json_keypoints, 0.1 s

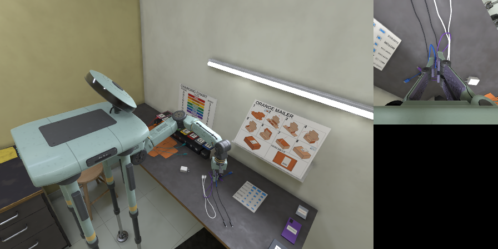R 548 -383 902, -1 0 -100, -68 73 1, 3. Base. Camera -204 -777 1808, 62 56 -55, 70 -71 8
{"arm": {"points": [549.1, -383.3, 1022.0, 555.6, -391.4, 901.9, 540.2, -374.9, 902.1]}, "base": [0.0, 0.0, 0.000]}

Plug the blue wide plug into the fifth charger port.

{"arm": {"points": [556.7, -390.4, 1081.6, 563.8, -400.0, 961.7, 550.0, -385.3, 961.5]}, "base": [-0.1, 0.0, 0.000]}
